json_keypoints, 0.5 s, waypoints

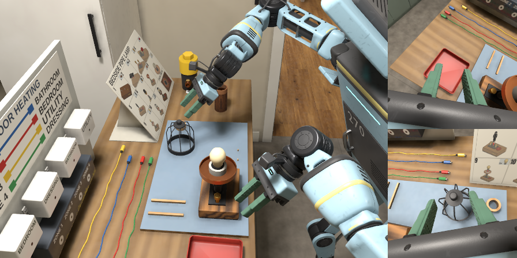R 576 -306 180, 70 5 -72, 7 -100 0, 56. L 506 177 240, 70 7 -71, 9 -100 -1, 35. Base. Camera 680 699 927, -10 -76 -64, -99 16 -4
{"right": {"points": [491.8, -311.3, 265.3, 572.9, -267.5, 179.5, 578.2, -343.7, 179.6]}, "left": {"points": [421.8, 168.8, 325.1, 508.7, 149.6, 240.0, 503.7, 204.4, 240.3]}, "base": [0.0, 0.0, 0.000]}

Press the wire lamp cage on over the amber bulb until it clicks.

{"right": {"points": [496.7, -309.8, 256.6, 577.8, -266.5, 170.5, 583.3, -342.6, 171.3]}, "left": {"points": [422.0, 169.3, 324.3, 508.9, 150.1, 239.2, 503.8, 204.8, 239.5]}, "base": [0.1, 0.1, 0.000]}
